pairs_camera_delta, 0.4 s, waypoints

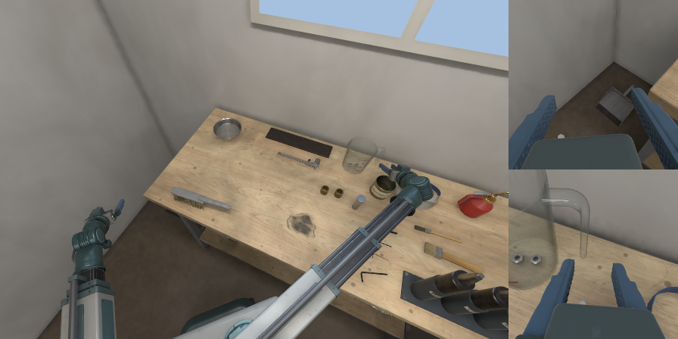R 573 -13 999, 8 -32 94, 99 9 -6, 39. L -572 144 922, -30 -29 91, 93 -32 20, 80. Camera 921, -3 -57 -82

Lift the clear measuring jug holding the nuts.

R: position x=-4 y=-63 z=+44 rotation rx=-0.1 ry=+0.2 rz=+0.4 | L: position x=+0 y=+0 z=+0
